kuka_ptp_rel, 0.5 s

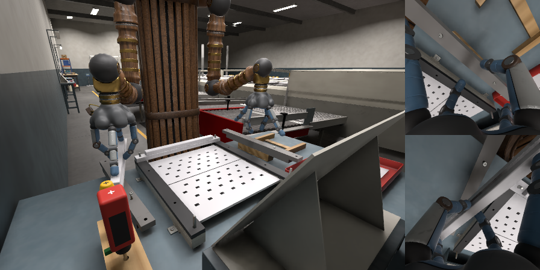R joints -13 -3 26 115 1 -112 -98, 488 -349 138, 0 -1 -100, 8 100 -1, 18, tips 0 -18 178, 139 1 163, 0 19 179, -139 0 163. L joints 6 -11 1 123 0 -112 -86, 434 282 137, 0 0 -100, -19 98 0, 54, tips 0 36 179, 144 0 160, 0 -37 179, -140 0 163. Torso joints 572. Base. Camera 1144 -321 420, -86 38 -33, 40 92 0

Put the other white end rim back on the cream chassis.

R: PTP_REL {A1 -5.69, A2 3.15, A3 -8.48, A4 -3.03, A5 -1.52, A6 -0.04, A7 32.57}
R: GRIP(2.6)
L: GRIP(53.7)
